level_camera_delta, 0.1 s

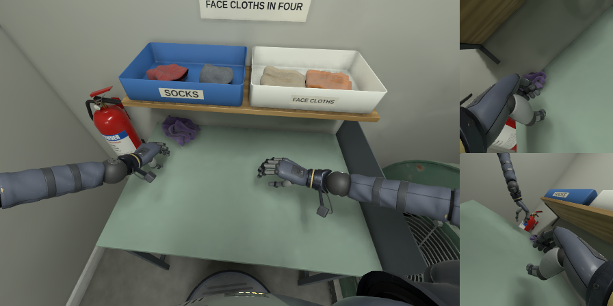R 128 572 336, -56 79 25, -72 -62 32, 40, tips 15 19 124, 21 74 125, 4 74 125, -13 75 121, -28 77 109. L -265 600 442, 12 94 32, -32 34 -88, 35, tips 15 -22 124, 21 -72 126, 4 -73 125, -12 -73 122, -27 -75 109. Base. Head -6 52. Camera 1489, 0 78 62, 100 0 0

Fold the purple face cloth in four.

R500500500500500500501t500500500i500500500m500500500r500501500l500500500 L510510534499484500501t500501500i500500500m500500500r500500500l500500500 B500500500 E499500
